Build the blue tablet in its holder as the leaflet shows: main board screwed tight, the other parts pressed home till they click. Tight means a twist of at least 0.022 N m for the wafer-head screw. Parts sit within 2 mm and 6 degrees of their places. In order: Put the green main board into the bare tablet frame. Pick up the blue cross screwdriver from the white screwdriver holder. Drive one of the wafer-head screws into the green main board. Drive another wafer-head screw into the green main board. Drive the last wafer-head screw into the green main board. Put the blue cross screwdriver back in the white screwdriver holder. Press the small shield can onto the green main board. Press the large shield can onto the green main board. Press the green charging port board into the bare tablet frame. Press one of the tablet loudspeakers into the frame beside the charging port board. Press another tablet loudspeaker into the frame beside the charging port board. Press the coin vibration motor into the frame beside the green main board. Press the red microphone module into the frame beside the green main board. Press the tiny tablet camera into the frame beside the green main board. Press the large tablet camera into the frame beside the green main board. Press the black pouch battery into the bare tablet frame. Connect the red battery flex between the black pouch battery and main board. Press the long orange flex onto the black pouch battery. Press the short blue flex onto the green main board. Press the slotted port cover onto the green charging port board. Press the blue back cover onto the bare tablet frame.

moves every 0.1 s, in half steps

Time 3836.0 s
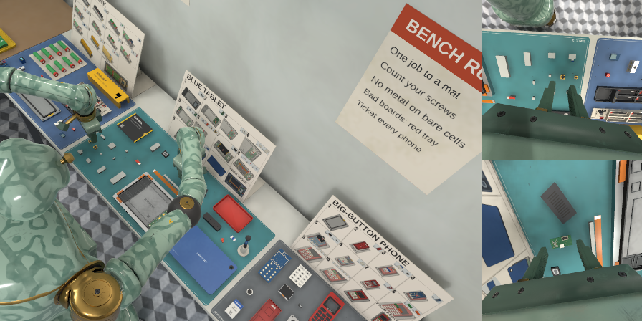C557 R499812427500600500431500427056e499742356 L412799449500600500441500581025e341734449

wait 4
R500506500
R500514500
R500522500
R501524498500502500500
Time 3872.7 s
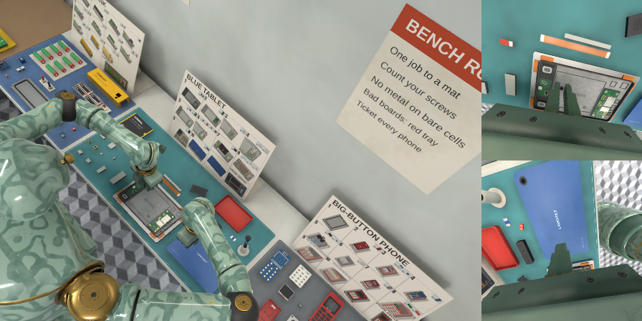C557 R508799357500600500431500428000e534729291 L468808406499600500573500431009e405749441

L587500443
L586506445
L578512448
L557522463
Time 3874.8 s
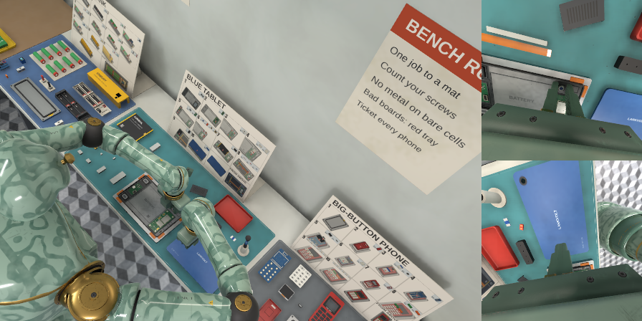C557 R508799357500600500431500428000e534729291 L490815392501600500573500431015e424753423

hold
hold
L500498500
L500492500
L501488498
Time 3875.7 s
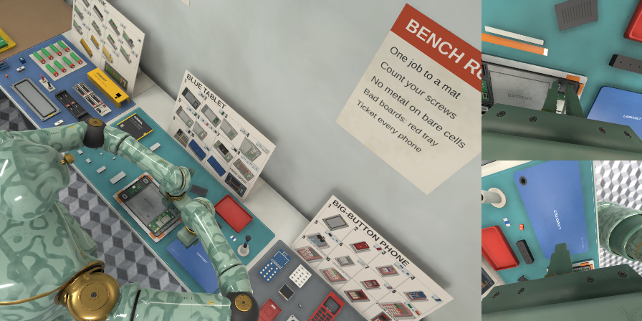C557 R508800357500600500431500428000e534729291 L491813390500600500572500431015e426752421

L502504494
L501508498
L500506500
L500504500
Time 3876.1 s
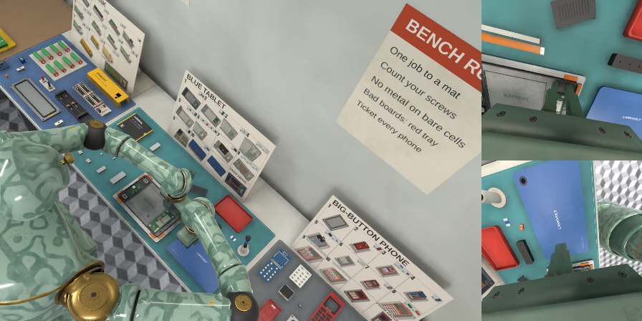C557 R508799357500600500431500428000e534729291 L492814389500600500572500431015e427753420

hold
L498502499
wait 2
R517502505500506500518 L498494499
R538506514500514500500 L497486501
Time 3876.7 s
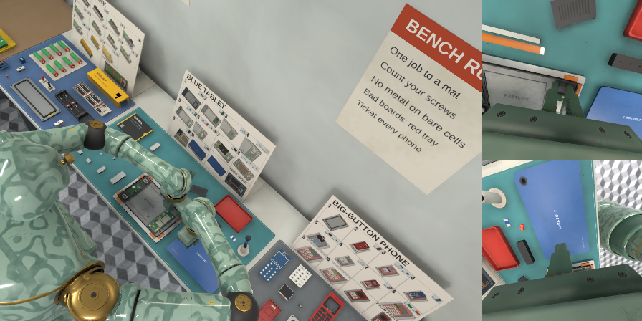C557 R508800357500600500430500428000e534729291 L492814389500600500572500431015e426753420

R562512524500530500500 L487472510
R574520529500548500500 L470464520500496500500
R578524531500554500500 L445466538500488500500
R574522529501550498500 L424474552499482502500
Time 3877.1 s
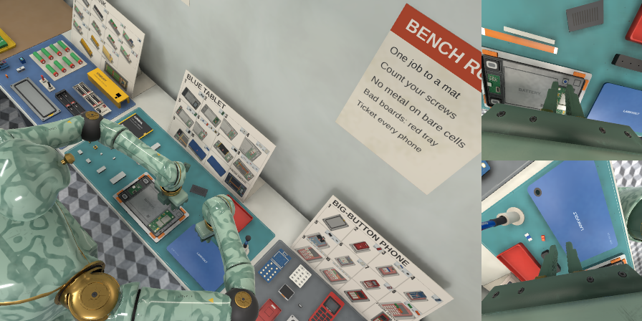C557 R524804363499600500412499453018e534731293 L486808393501600500575499434015e422749428

R558518522501534498500 L414480559499478502500
R536512513501518498500 L410482559499478502500
R517506505 L410484559499476502500
L411484560499476502500
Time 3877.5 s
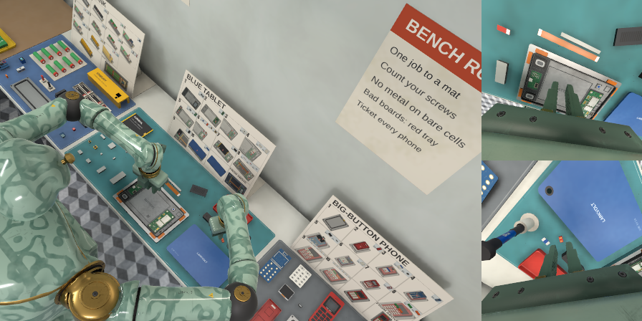C557 R532807366500600500405499468018e534732296 L470804404501600500583499445015e405746442

L412484558499476502500
L412484558501476503500
L411484560501476503500
L411484560499478502500
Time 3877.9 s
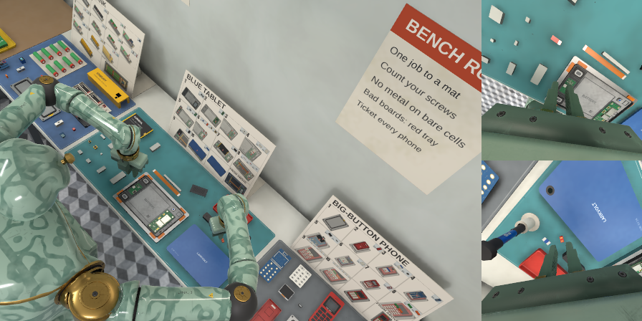C557 R533807366500600500405500468018e534732296 L450800419501600501592499462015e385742451

L412486558499478502500
L418490554499478502500
L437496541499484502500
L458504528
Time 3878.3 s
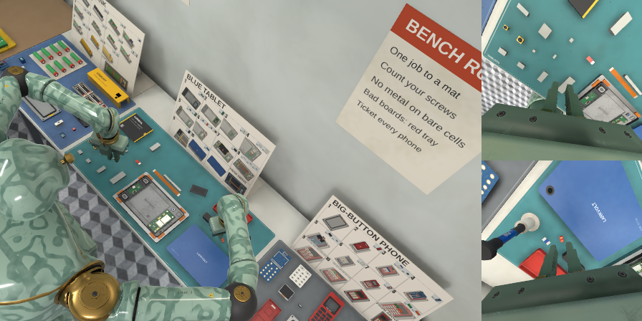C557 R533807366500600500405500468018e534732296 L434798429501600500597499475015e365739453

L479506515
hold
hold
hold
hold
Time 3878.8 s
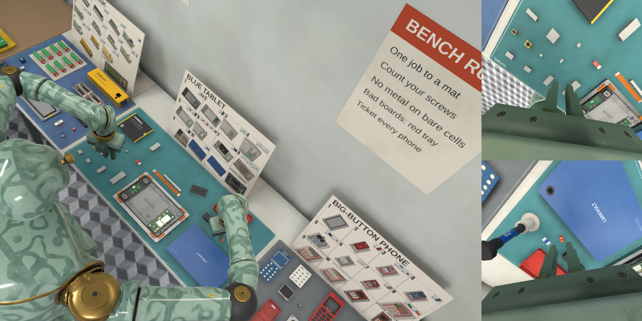C557 R533807366500600500405500468018e534732296 L431799431500600500597500476015e362739453

hold
hold
R500514500
R500530500
R498542499
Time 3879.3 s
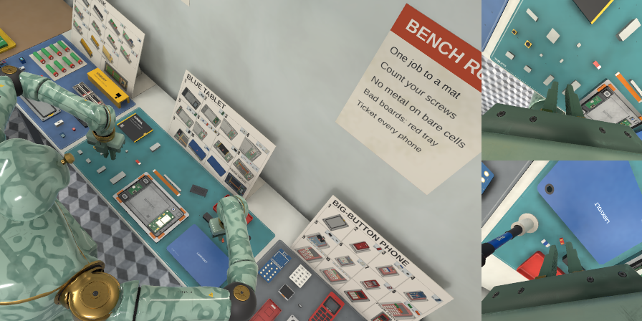C557 R533811366500600500405500468018e534734297 L431799431500600500597500476015e362739453

R498546499500498500500
R500538500
R500526500
R501512498
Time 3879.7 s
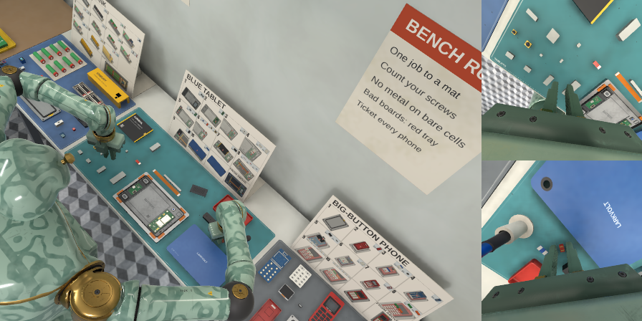C557 R533818366500600500406500467018e533738298 L431799431500600500597500476015e362739453

hold
R498502499
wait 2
R498498499
R498496499
hold
R500496500
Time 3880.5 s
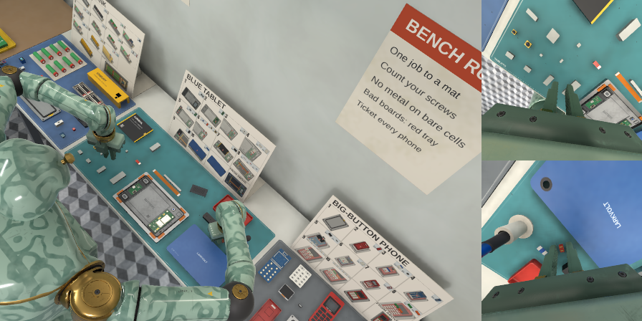C557 R533818366500600500406500467018e533738298 L431799431500600500597500476015e362739453

R500498500500500500489
hold
hold
hold
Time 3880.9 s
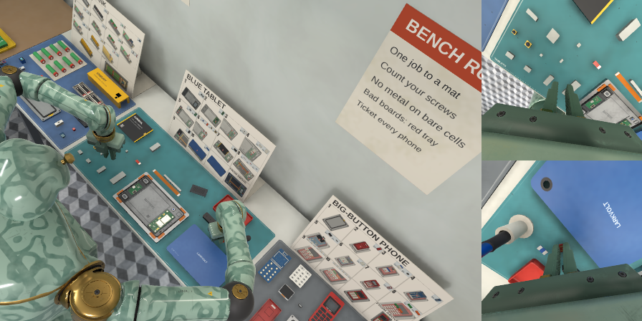C557 R533818366500600500406500467007e533738298 L431799431500600500597500476015e362739453

R500498500500500500497
R500498500500500500506
hold
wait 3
R498496499
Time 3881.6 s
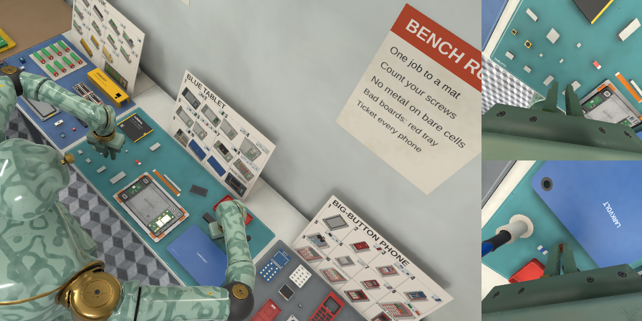C557 R533818366500600500406500467007e533738298 L431799431500600500597500476015e362739453

R496488498
R489468500
R475452502500506500500
R444456509500528500500
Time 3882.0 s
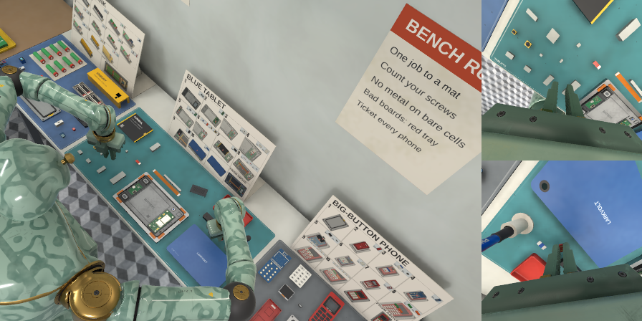C557 R530812367500600500405500468007e534735297 L431799431500600500597500476015e362739453

R414470513500554500500
R398486515500570500500
R393494516499576502500
R391498517499578502500
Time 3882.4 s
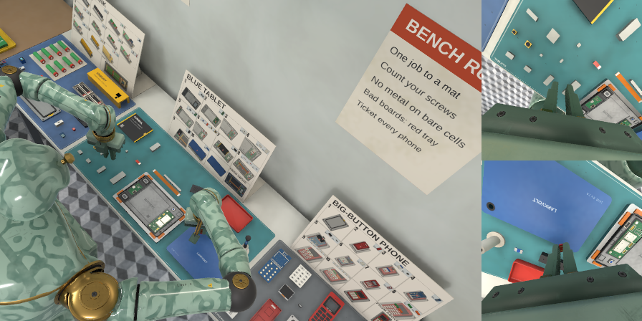C557 R511808370501600500401501514007e533732304 L431799431500600500597500476015e362739453

R391500517500578500500
R395506516502574501500
R402512515502566501500
R429520509501544503500
